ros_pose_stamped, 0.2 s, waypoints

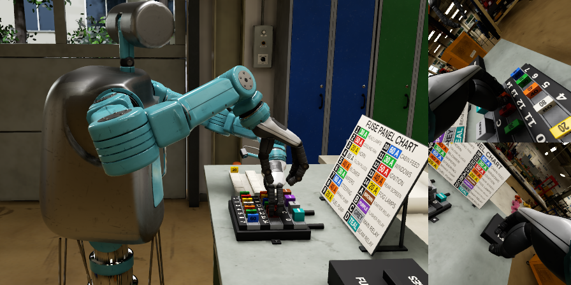R 416 -326 246, 0 0 -100, 100 1 0, 27, tips 15 26 124, 21 68 126, 4 68 125. L 455 -58 63, 1 -9 -100, -1 100 -9, 3, tips 15 -37 124, 21 -55 126, 4 -56 125. Base. Camera 219 -1284 559, 6 97 -24, 100 -6 1
right_pose: {position: {x: 0.4157, y: -0.3262, z: 0.2455}, orientation: {x: -0.703, y: -0.711, z: 0.000, w: 0.001}}
right_gripper: {position: 0.0269}
right_thumb: {thumb_x: 0.0147, thumb_y: 0.0261, thumb_z: 0.1244}
right_index: {index_x: 0.0211, index_y: 0.0677, index_z: 0.1255}
right_middle: {middle_x: 0.0042, middle_y: 0.0683, middle_z: 0.1250}
left_pose: {position: {x: 0.4548, y: -0.0576, z: 0.0625}, orientation: {x: -0.005, y: 0.999, z: -0.046, w: 0.004}}
left_gripper: {position: 0.0033}
left_thumb: {thumb_x: 0.0150, thumb_y: -0.0373, thumb_z: 0.1239}
left_index: {index_x: 0.0212, index_y: -0.0553, index_z: 0.1256}
left_middle: {middle_x: 0.0035, middle_y: -0.0559, middle_z: 0.1251}
base: {forward: 0.0000, left: 0.0000, turn_left: 0.000}

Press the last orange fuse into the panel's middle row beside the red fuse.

right_pose: {position: {x: 0.4170, y: -0.3267, z: 0.2454}, orientation: {x: -0.704, y: -0.711, z: 0.000, w: 0.001}}
right_thumb: {thumb_x: 0.0147, thumb_y: 0.0257, thumb_z: 0.1245}
right_index: {index_x: 0.0210, index_y: 0.0674, index_z: 0.1256}
right_middle: {middle_x: 0.0042, middle_y: 0.0684, middle_z: 0.1250}
left_pose: {position: {x: 0.4546, y: -0.0589, z: 0.0605}, orientation: {x: -0.004, y: 0.999, z: -0.042, w: 0.002}}
left_gripper: {position: 0.0038}
left_thumb: {thumb_x: 0.0150, thumb_y: -0.0364, thumb_z: 0.1239}
left_index: {index_x: 0.0212, index_y: -0.0563, index_z: 0.1256}
left_middle: {middle_x: 0.0035, middle_y: -0.0569, middle_z: 0.1251}
base: {forward: 0.0000, left: 0.0001, turn_left: 0.000}
